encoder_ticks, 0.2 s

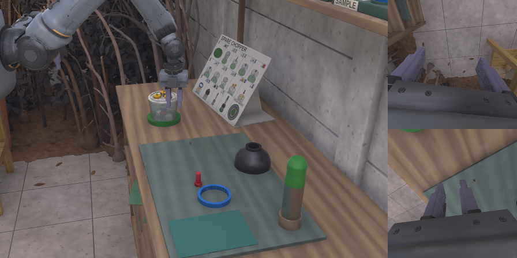R joints 5 135 -52 115 -33 26 -72, 235 -622 145, 0 0 -100, -6 -100 0, 28. L joints 63 -20 -10 40 -1 -106 23, 666 -11 141, 0 0 -100, 0 100 0, 94. Torso joints 734. Base. Camera -1105 -729 716, 89 3 -45, 3 -100 0
2102,3589,1461,3355,1667,2341,1232,28,2768,1819,1940,2508,2039,847,2310,94,734,0,0,2048

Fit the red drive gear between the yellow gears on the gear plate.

2154,3615,1341,3372,1706,2335,1167,28,2769,1819,1939,2508,2039,848,2310,94,734,0,0,2048
